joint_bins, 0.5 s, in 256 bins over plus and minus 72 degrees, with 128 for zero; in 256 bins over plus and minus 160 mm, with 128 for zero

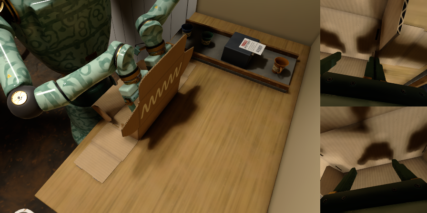R joints 76 21 -76 104 79 -110 104, 540 -39 38, 45 6 -89, -13 99 0, 95. L joints 113 26 -117 114 90 -80 124, 507 104 44, 38 4 -92, -12 99 -1, 3. Torso joints 267. Base. Camera 882 -354 669, -40 44 -81, 74 67 0

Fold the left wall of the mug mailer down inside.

127 160 135 164 127 129 126 185 128 128 128 128 128 128 128 8 128 128 128 128
